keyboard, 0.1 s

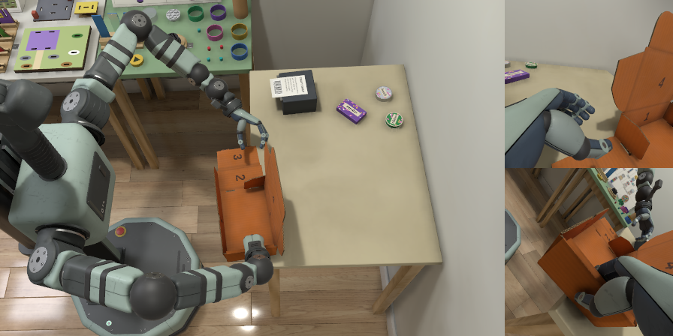R -72 1322 427, 1 100 1, -15 -1 99, 4, tips 14 34 103, 20 50 105, 3 51 104, -10 50 102. L -70 1265 746, 4 47 -88, -100 0 -4, 43, tips 13 -12 105, 18 -67 105, 3 -67 105, -10 -67 102. Base. Camera 2155, -5 88 47, 100 5 0

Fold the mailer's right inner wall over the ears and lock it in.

R> d2 x4 thumb 1 4 -3 index 0 -2 -2 middle 1 -1 -1
